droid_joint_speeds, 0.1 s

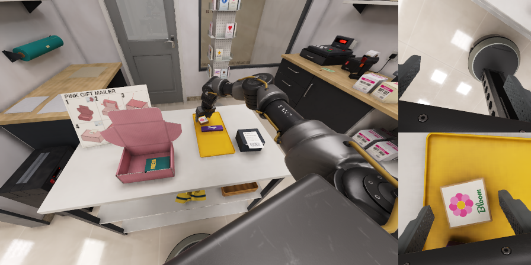R joints 88 27 -113 51 -52 4 -61, 735 -359 39, 34 0 -94, 0 -100 0, 85. L joints -9 137 26 119 -72 45 142, 380 412 387, 0 0 -100, 0 -100 0, 110. Torso joints 754. Base. Head -26 46. Camera 123 -35 612, 63 -30 -72, -43 -90 0

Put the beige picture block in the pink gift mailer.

[-0.08, -0.04, -0.01, -0.09, 0.06, 0.01, -0.02, 0.23, 0.00, 0.00, 0.00, 0.00, 0.00, 0.00, 0.00, 0.00, 0.001, 0.000, 0.000, 0.00, 0.00, 0.00]
